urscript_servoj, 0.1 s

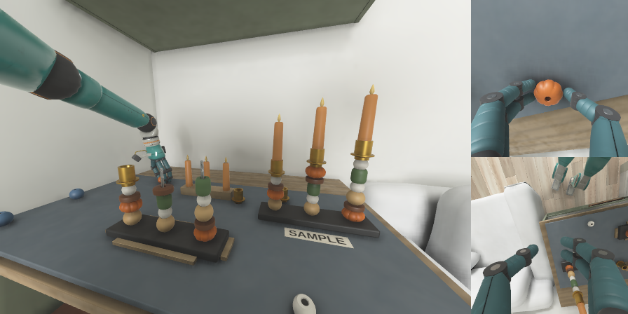R joints 126 56 -78 110 -64 91 150, 391 -70 294, 1 -1 -100, -36 93 -1, 34, tips 0 -26 146, 12 25 147, -12 25 147. L joints 44 92 -56 46 -59 63 58, 392 739 30, 17 -1 -98, -12 99 -4, 44, tips 0 31 145, 12 -30 146, -12 -30 147. Torso joints 450. Base. Head 46 11. Camera 170 67 247, 68 70 -19, 72 -70 0
servoj([2.1975, 0.9827, -1.3561, 1.9182, -1.1085, 1.5937, 2.6209]) # right
rq_move(186) # right
set_thumb([0.000, -0.026, 0.146]) # right
set_index([0.012, 0.025, 0.147]) # right
set_middle([-0.012, 0.025, 0.147]) # right
servoj([0.7743, 1.6040, -0.9796, 0.8112, -1.0305, 1.1076, 1.0100]) # left
rq_move(167) # left
set_thumb([0.000, 0.031, 0.145]) # left
set_index([0.012, -0.030, 0.146]) # left
set_middle([-0.012, -0.030, 0.147]) # left
set_torso([0.450])
set_base([0.000, 0.000, 0.0000])
set_head([0.8002, 0.1931])

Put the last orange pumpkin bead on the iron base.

set_thumb([0.000, -0.026, 0.145]) # right
set_middle([-0.012, 0.025, 0.146]) # right
servoj([0.7748, 1.6033, -0.9795, 0.8101, -1.0301, 1.1084, 1.0093]) # left
rq_move(184) # left
set_thumb([0.000, 0.024, 0.144]) # left
set_index([0.012, -0.025, 0.146]) # left
set_middle([-0.012, -0.025, 0.146]) # left
set_base([0.000, 0.000, -0.0001])
